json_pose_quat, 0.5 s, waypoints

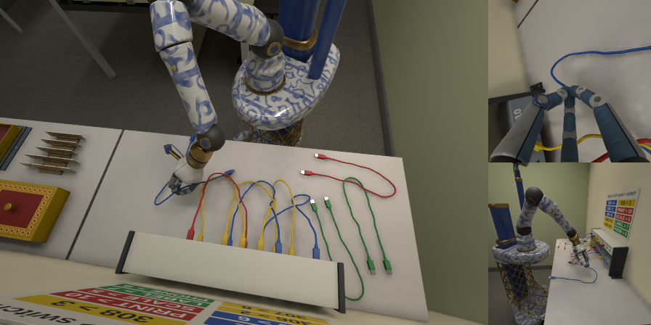R 582 -8 883, 57 -30 -77, -68 36 -64, 0, tips 0 -6 149, 6 3 149, -6 3 148. Base. Camera 629 330 1566, -32 -28 -90, -56 83 -5
{"arm": {"position": [0.582, -0.008, 0.883], "rotation": [0.176, -0.483, 0.806, -0.294], "gripper": 0.000, "thumb": [0.000, -0.006, 0.149], "index": [0.006, 0.003, 0.149], "middle": [-0.006, 0.003, 0.148]}, "base": [0.000, 0.000, 0.000]}

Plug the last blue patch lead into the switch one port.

{"arm": {"position": [0.622, -0.128, 0.907], "rotation": [0.094, -0.241, 0.899, -0.353], "gripper": 0.010, "thumb": [0.000, 0.010, 0.141], "index": [-0.012, -0.007, 0.136], "middle": [0.012, -0.007, 0.136]}}
